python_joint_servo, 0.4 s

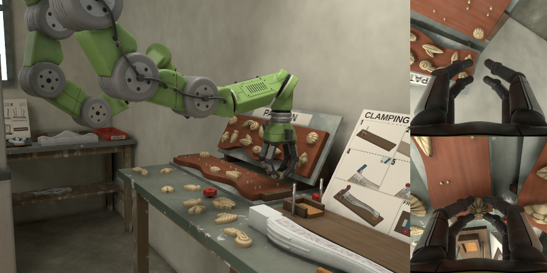R joints -7 31 32 38 44 -126 58, 638 -134 71, 0 0 -100, 99 -12 0, 13, tips 19 -14 146, 18 15 146, -18 15 146, -18 -15 146. L joints 11 -11 55 88 38 -116 -39, 586 300 205, 59 12 -80, -37 92 -13, 19, tips 19 18 147, 18 -18 147, -18 -18 147, -18 17 147. Torso joints 756. Base. Camera -114 -1001 371, 49 85 -17, 87 -50 2
right.servo_j([-0.115, 0.539, 0.553, 0.669, 0.769, -2.191, 1.006])
right.gripper.move(0.013)
right.move_thumb(0.019, -0.014, 0.146)
right.move_index(0.018, 0.015, 0.146)
right.move_middle(-0.018, 0.015, 0.146)
right.move_ring(-0.018, -0.015, 0.146)
left.servo_j([0.199, -0.195, 0.954, 1.540, 0.671, -2.020, -0.674])
left.gripper.move(0.019)
left.move_thumb(0.019, 0.018, 0.147)
left.move_index(0.018, -0.018, 0.147)
left.move_middle(-0.018, -0.018, 0.147)
left.move_ring(-0.018, 0.017, 0.147)
torso.move(0.756)
base.move(0.000, 0.000, 0.000)

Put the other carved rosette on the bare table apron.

right.servo_j([-0.111, 0.546, 0.528, 0.675, 0.760, -2.177, 0.912])
right.gripper.move(0.000)
right.move_thumb(0.018, -0.009, 0.144)
right.move_index(0.020, 0.006, 0.143)
right.move_middle(-0.016, 0.006, 0.143)
right.move_ring(-0.016, -0.006, 0.143)
left.gripper.move(0.020)
left.move_thumb(0.019, 0.018, 0.148)
left.move_middle(-0.018, -0.017, 0.147)
